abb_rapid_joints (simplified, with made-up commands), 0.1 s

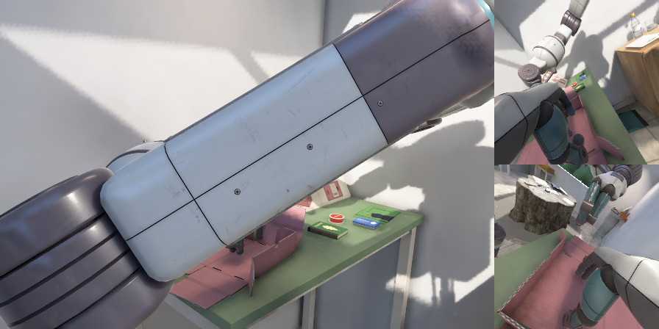R joints 72 35 -90 85 102 -54 -61, 624 -36 846, 0 -4 -100, -17 98 -4, 84, tips 21 6 153, 30 110 154, 6 111 154. L joints 44 52 -57 111 92 -47 -46, 522 77 923, 4 -26 -96, -14 95 -27, 28, tips 24 -24 135, 25 -90 135, 8 -55 93. Torso joints 565. Base. Camera -67 669 1267, 69 -69 -21, -70 -71 3
T_ROB_R: MoveAbsJ [72.5,34.6,-89.6,84.7,101.6,-53.9,-61.3], v10, fine, tool0;
T_ROB_R: g_MoveTo 83.8;
T_ROB_R: Set_thumb [21.5,6.0,153.2];
T_ROB_R: Set_index [29.8,109.7,154.4];
T_ROB_R: Set_middle [6.1,110.6,154.3];
T_ROB_L: MoveAbsJ [44.0,51.7,-56.9,111.1,92.1,-46.9,-46.1], v10, fine, tool0;
T_ROB_L: g_MoveTo 27.8;
T_ROB_L: Set_thumb [24.0,-24.1,134.7];
T_ROB_L: Set_index [24.7,-90.1,134.9];
T_ROB_L: Set_middle [8.4,-54.6,93.5];
Set_torso [565.1];
Set_base [0.0,0.0,0.0];

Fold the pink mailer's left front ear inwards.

T_ROB_R: MoveAbsJ [71.1,34.0,-89.6,83.5,101.0,-53.2,-62.3], v150, fine, tool0;
T_ROB_R: Set_thumb [21.7,5.8,153.2];
T_ROB_R: Set_index [29.8,109.9,154.4];
T_ROB_R: Set_middle [6.1,110.4,154.3];
T_ROB_L: MoveAbsJ [41.5,51.6,-56.4,112.1,92.9,-44.2,-47.8], v150, fine, tool0;
T_ROB_L: g_MoveTo 28.5;
T_ROB_L: Set_thumb [23.0,-21.2,137.7];
T_ROB_L: Set_index [24.7,-89.1,134.9];
T_ROB_L: Set_middle [8.4,-54.6,92.5];
Set_base [0.0,0.1,0.0];
